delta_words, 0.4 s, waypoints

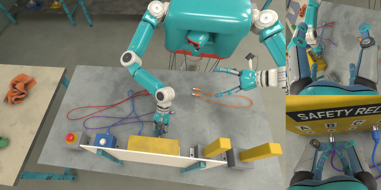R 29 810 221, -13 77 -62, -57 46 68, 4, tips 0 -5 117, 4 0 116, 0 12 121, -16 0 121. L 296 586 375, -73 59 34, 44 3 90, 126, tips 0 73 123, 73 0 123, 0 -73 123, -73 0 123. Base. Camera 860, -6 87 48, 100 7 0

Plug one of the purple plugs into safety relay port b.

R left 1 up 1 near 9 tipaway 0 close 4t500515488i476500479m500468472r535500472 L right 0 B500500500
